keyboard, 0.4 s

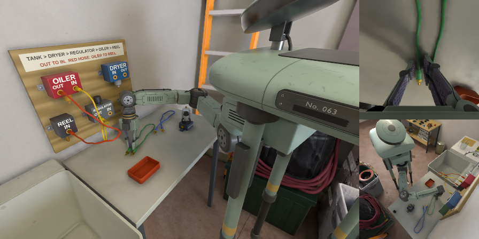R -257 556 738, -3 99 -13, 98 0 -21, 22. Base. Camera 577, -1 49 87, 100 1 0

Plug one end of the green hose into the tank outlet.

> a4 f1 s18
